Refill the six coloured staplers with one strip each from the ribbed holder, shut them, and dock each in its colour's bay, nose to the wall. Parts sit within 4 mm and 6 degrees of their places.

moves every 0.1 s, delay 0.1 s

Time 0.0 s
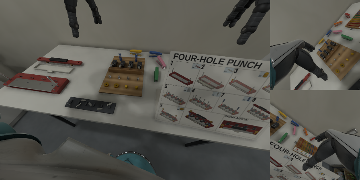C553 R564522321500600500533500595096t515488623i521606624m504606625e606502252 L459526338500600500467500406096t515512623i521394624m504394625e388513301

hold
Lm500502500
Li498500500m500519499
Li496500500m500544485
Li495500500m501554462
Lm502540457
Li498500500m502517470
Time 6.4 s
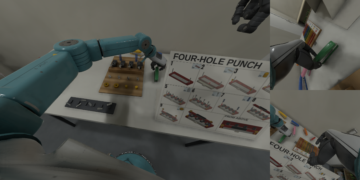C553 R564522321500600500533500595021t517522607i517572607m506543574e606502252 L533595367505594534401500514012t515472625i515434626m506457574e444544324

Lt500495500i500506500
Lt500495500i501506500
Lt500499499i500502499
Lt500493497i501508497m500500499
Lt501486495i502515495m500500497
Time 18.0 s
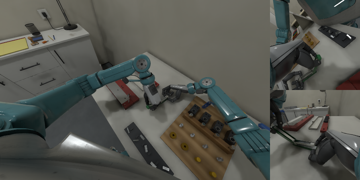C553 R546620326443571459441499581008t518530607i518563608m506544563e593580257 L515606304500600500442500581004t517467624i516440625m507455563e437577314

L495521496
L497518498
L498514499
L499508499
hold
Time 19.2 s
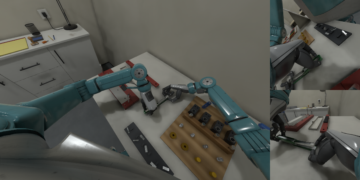C553 R547619327443571459441500581011t518528607i518564608m506544563e594579258 L514612303500600500442500581007t516469624i516438626m507455563e435580312

R507484502506495500500t499497500i499505500m500499504 L502474502500495499500t500506500i500494500m500500502
R498485494510491501500m500499507 L504475504500489499500t500508500i500492500
R491490486512488501500m500499507e507501492 L506485505501485499500t499507500m500501507
R486495483513487501500m500500506 L507496506501483499500i499496500m500500506
R484497481513486501500m500500504 L507502505500482499500m500500506
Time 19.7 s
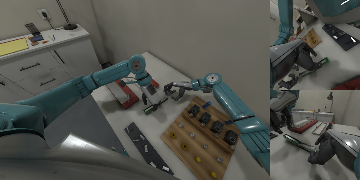C553 R545613323449577463429485569016t517525607i517569608m506543571e596578256 L516602305501600501426500567020t516477624i516429626m507456569e434578313

R484497481512486501500 L507502506500481499500m500501505
R484497481512486500500 L507502506501481499500
R485497482512486500500 L507502506501481499500m499500502
R485497482511486500500m500500501 L506502505500482498500
R484497482510486500500 L506502506500482498500
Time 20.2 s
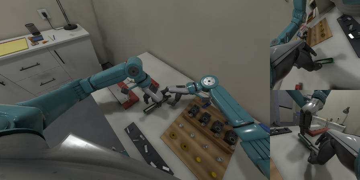C553 R537611313458585470414472543016t517525607i517569608m506543574e597581252 L520603308503600502407502538020t515478624i515428626m506457574e431580311

R484497481510485499500 L507502506500482498500
R484497481510485499500 L507502505500481499500
R484497482510485499500 L507502505500481499500
R481497478510483499500 L507502511501481498500
R476497472511480499500i500501500 L509503518501479499500m501499503
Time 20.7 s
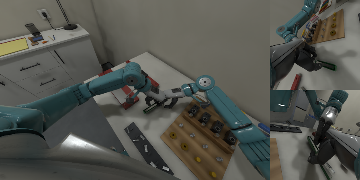C553 R532610307465591475407469518015t517525607i517566608m506543574e596582252 L523604306506600503400506508016t515478624i516434625m505459569e430585307

R500500500500500500500t500501500 L500500500500500500500i499494501
Ri500502500 Li498492501m501498505
Li498492500m500498504
Ri500501500 Li499498500m500497503
Lm500497503
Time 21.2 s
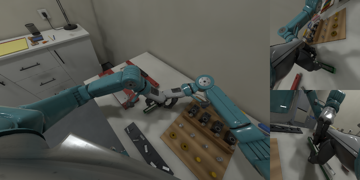C553 R532610307465590474407469519014t517526607i517568608m506543574e596582252 L523604306507600503401507508021t515478624i515427625m506457574e430585307

R500500498t500503500i500498500 L499499503
R505498492t500502499 L495495508i500501500
R508496485502498499500t500505498i501495498m500500498 L492492517i500502500
R504497478505493499500t500499500i500499500m500501500 L495491533499497500500
R496500472509486499500t500502499i501494498m500500499 L500493551499493500500i500504499m500502498
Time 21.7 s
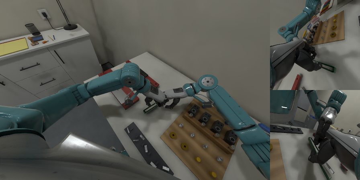C553 R534608306466591475407471520012t517529605i517570608m506543573e598581251 L522601306507600503401507512024t515478624i515425626m505453578e430583309

R500500500500500500500t500505498i502489496m500500497 L500500500500500500500t500501500
R501500500502500500500t501508497i503486495 Lm501503498
Ri502489496m500500497 Lm501502498
Rt501505499i501495499m500500497 Li499500500
Ri500496500m500500497 Li500499500
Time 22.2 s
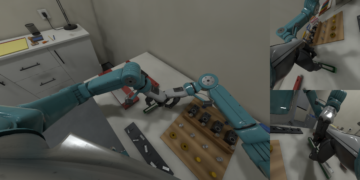C553 R534608306466591474406471521000t518537603i519559604m506543569e598581251 L523601305507600503401506513022t515479624i515429625m506455576e430583309

Rt499492503i499506504m500500502 Lm501502498
R502500500i499507504 L498500502
R504500502i499507503 L497500502m501502497
R505500504m500500504 L497500501
R505500505 L497500500m500502497
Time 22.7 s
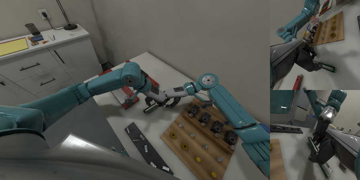C553 R535608307467591474406471520011t517529606i517568609m506543572e598581252 L522601305507600503401506513022t515479624i515428625m507457574e430583308

R504499505i500499500 L497500499
R504499505 L498500498
R504499505i500498499 L498500498m500499501
R504500505i500498499 L498500498m500499502
R503500505 L498500498
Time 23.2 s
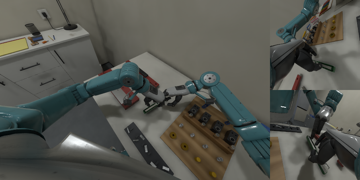C553 R537607310466591475407471520010t517529606i517566608m506543574e597580253 L521601305507600503401507512021t515479624i515428625m507457573e428583308

R503500505 L499500498
R504499504i500499500 L499500498
R504499504 L499501498
R503499504 L498501499
R502500503 L499500499
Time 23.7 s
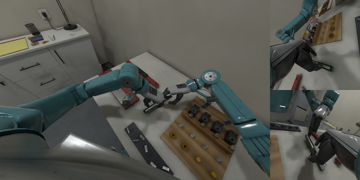C553 R539607312466591475407471520010t517529606i517565608m506543574e597579255 L520602304507600503401507512021t515479624i515428625m507457574e428584308

hold
hold
hold
R506495492 L495493509
R511490482500499500500 L492486520
R507489475503495500500 L493484531499499500500
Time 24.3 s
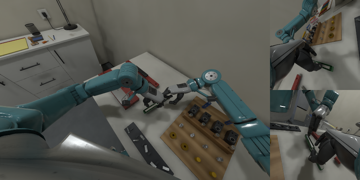C553 R541606310466591475406471520010t517529606i517565608m506543574e600579252 L519599306507600503401507512021t515479624i515428625m507457574e426581309

R499491472506491499500 L498486538499498499500
R489495474507487499500 L507493543499496499500
R480499479508484499500 L517500544499494499500
R476502482508483498500 L522504544499493498500
R476502482508483498500 L522505542499493498500
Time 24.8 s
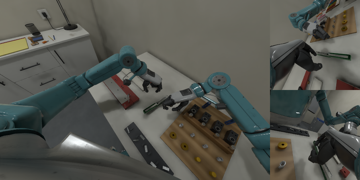C553 R537603297473594480404472496010t517529606i517565608m506543574e601580249 L522595328508600501400508505021t515479624i515428625m507457574e432576314

R476501482508483497500 L519505536499494499500
R475501482508483497500 L515504527500496499500
R475502483508483497500 L508502515
R476501483507483497500e488499513
R476501482506483497500e487498514
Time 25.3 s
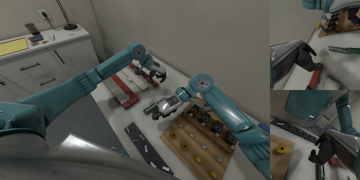C553 R524604288484598488410480462010t517529606i517565608m506543574e594581255 L530597342510599500401510498021t515479624i515428625m507457574e440574316

R476502482506483496500 L500501500500499500500
R476502482506483496500 L500501500
R476502482506483496500
R476502482505483495500
R477501483504483495500e478493519
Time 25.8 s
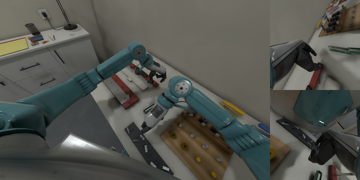C553 R511605278494600496426493433010t517529606i517565608m506543574e584581263 L530597342510599500401510497021t515479624i515428625m507457574e440574316

R481501487503487497500e484490517
R487501491502491498500e489491513
R493500494501495499500e493495507
R497500498501498499500
hold
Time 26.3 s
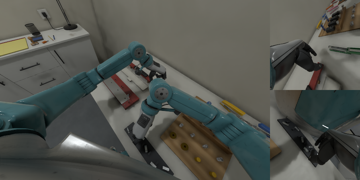C553 R504606273500600500439500421010t517529606i517565608m506543574e578577269 L530597342510599500401510497021t515479624i515428625m507457574e440574316

R500500500
hold
hold
Lt501492501i503490501
Lt501487499
Lt502481495i503490501
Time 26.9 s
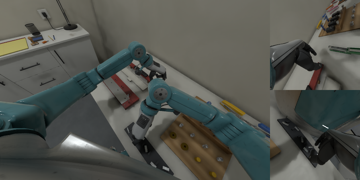C553 R504606273500600500439500420010t517529606i517565608m506543574e578577269 L530597342510599500401510497019t516472625i517420626m507457574e440574316

Lt502481494i503490500
Lt503482493i503490500
Lt504483491i502492499
Lt504484491i501495500
Lt503485489i500496500
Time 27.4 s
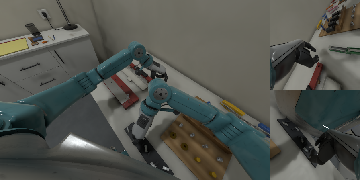C553 R504606273500600500439500420010t517529606i517565608m506543574e578577269 L530597342510599500401510497000t521444613i521407626m507457574e440574316

Lt503486488
Lt503488489i500497500
Lt502490490i500497499
Lt502490490i500496500
R500502499 Lt502490491i500497500
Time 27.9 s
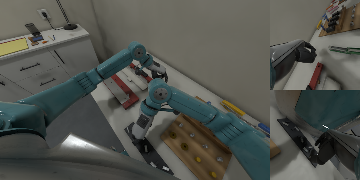C553 R504606273500600500439500420010t517529606i517565608m506543574e578577269 L530597342510599500401510497000t525425596i521401626m507457574e440574316

R502509497 Lt502492492i500497500
R504517495 Lt501495494i500495498
R504523494 Li500494498
R504525494499500501500 Lt500498497
R503521496 Lt500498497i500499500
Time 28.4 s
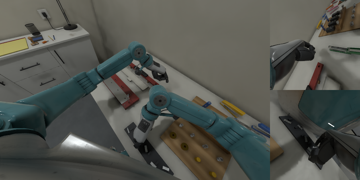C553 R505615270500600500439500420010t517529606i517565608m506543574e580581265 L530597342510599500401510497000t526418590i521392623m507457574e440574316

R501514498500500500500 Li500499500
R500507500
hold
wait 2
Rt500504501i500495500 Lt498499499
hold
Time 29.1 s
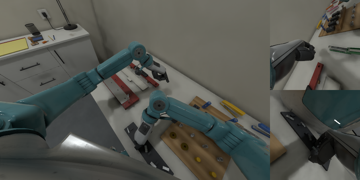C553 R506619270500600500439500420010t517529606i517565608m506543574e581583263 L530597342510599500401510497000t526418590i521391623m507457574e440574316

Rt500504500i501495500
Rt500503500i501495500 Lt499499499
Ri501495500
Rt500502500i500495500
Rt500502500i500495500
